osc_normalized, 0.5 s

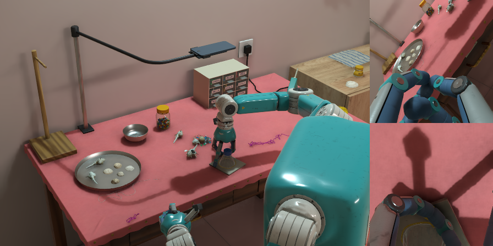R 443 -358 10, -1 4 -100, -100 1 1, 0, tips 0 -5 114, 93 0 112, 0 3 114, -90 0 114. L 417 148 120, 54 -81 -24, -83 -56 1, 0, tips 0 6 123, 12 0 124, 0 -6 122, 17 0 79. Camera -106 1186 1106, 36 -78 -50, -91 -42 0

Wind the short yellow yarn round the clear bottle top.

[-0.011, 0.002, 0.168, -0.043, -0.018, 0.478, 1.00, 0.000, 0.000, 0.000, -0.032, 0.000, 0.023, 0.000, 0.000, 0.000, 0.029, 0.000, 0.020, 0.000, 0.000, 0.000, 0.000, 0.000, 0.000, 1.00, 0.000, 0.000, 0.000, 0.000, 0.000, 0.000, 0.000, 0.000, 0.000, 0.000, 0.000, 0.000]
